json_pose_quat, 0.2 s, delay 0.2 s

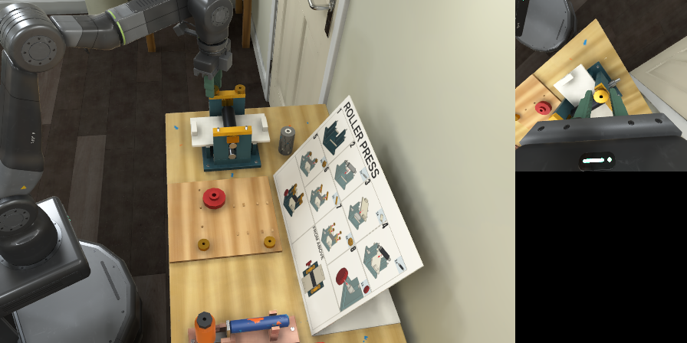R 615 -18 152, 0 0 -100, 81 59 0, 31. Base. Camera 198 -833 937, 37 52 -77, 85 -52 5
{"arm": {"position": [0.615, -0.018, 0.152], "rotation": [0.001, -0.452, -0.892, 0.000], "gripper": 0.031}, "base": [0.000, 0.000, 0.000]}

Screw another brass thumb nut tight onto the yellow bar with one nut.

{"arm": {"rotation": [0.002, -0.090, -0.996, 0.001]}}
